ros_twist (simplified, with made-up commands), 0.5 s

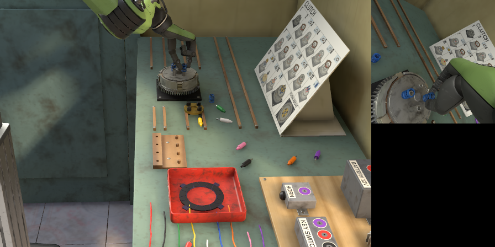R 350 -543 99, -24 -18 -96, 50 -86 3, 5, tips 15 32 124, 16 59 126, 6 44 67, -10 42 59. Base. Camera -1152 -595 814, 85 2 -53, 5 -100 3

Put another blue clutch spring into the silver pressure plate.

twist: {linear: {x: -0.002, y: -0.002, z: -0.026}, angular: {x: 0.02, y: -0.03, z: 0.02}}
gripper: {position: 0.002}
thumb: {thumb_x: 0.000, thumb_y: -0.003, thumb_z: 0.002}
index: {index_x: 0.000, index_y: 0.002, index_z: 0.000}
middle: {middle_x: 0.002, middle_y: 0.000, middle_z: 0.004}
ring: {ring_x: 0.000, ring_y: 0.000, ring_z: 0.004}
cmd_vel: {linear: {x: 0.000, y: 0.000}, angular: {z: 0.000}}
